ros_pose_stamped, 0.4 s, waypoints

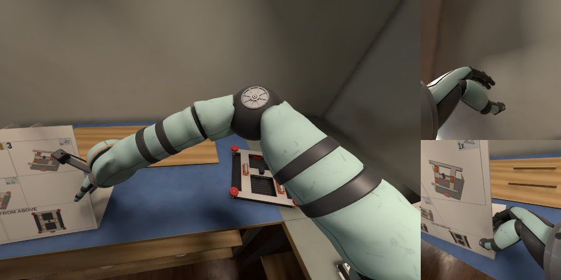R 441 263 108, -31 75 -59, 86 -3 -50, 24, tips 13 21 104, 20 57 105, 6 58 105. L 566 390 452, 79 22 -57, -55 -16 -82, 43, tips 13 -11 104, 20 -67 106, 5 -67 105. Base. Head -12 30. Camera 191 -16 483, 72 -18 -66, -20 -98 5
right_pose: {position: {x: 0.4408, y: 0.2629, z: 0.1079}, orientation: {x: -0.709, y: -0.538, z: -0.114, w: 0.441}}
right_gripper: {position: 0.0240}
right_thumb: {thumb_x: 0.0126, thumb_y: 0.0209, thumb_z: 0.1043}
right_index: {index_x: 0.0201, index_y: 0.0574, index_z: 0.1054}
right_middle: {middle_x: 0.0058, middle_y: 0.0576, middle_z: 0.1050}
left_pose: {position: {x: 0.5660, y: 0.3900, z: 0.4516}, orientation: {x: -0.707, y: 0.535, z: -0.279, w: 0.368}}
left_gripper: {position: 0.0430}
left_thumb: {thumb_x: 0.0131, thumb_y: -0.0115, thumb_z: 0.1045}
left_index: {index_x: 0.0197, index_y: -0.0668, index_z: 0.1057}
left_middle: {middle_x: 0.0051, middle_y: -0.0673, middle_z: 0.1049}
base: {forward: 0.0000, left: 0.0000, turn_left: 0.000}
head: {pan: -0.211, tilt: 0.523}

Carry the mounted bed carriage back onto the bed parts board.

right_pose: {position: {x: 0.4408, y: 0.2628, z: 0.1078}, orientation: {x: -0.709, y: -0.538, z: -0.114, w: 0.441}}
right_gripper: {position: 0.0101}
right_thumb: {thumb_x: 0.0127, thumb_y: 0.0277, thumb_z: 0.1042}
right_index: {index_x: 0.0201, index_y: 0.0488, index_z: 0.1054}
right_middle: {middle_x: 0.0058, middle_y: 0.0492, middle_z: 0.1051}
left_pose: {position: {x: 0.5660, y: 0.3901, z: 0.4515}, orientation: {x: -0.707, y: 0.535, z: -0.279, w: 0.368}}
left_gripper: {position: 0.0429}
left_thumb: {thumb_x: 0.0132, thumb_y: -0.0116, thumb_z: 0.1045}
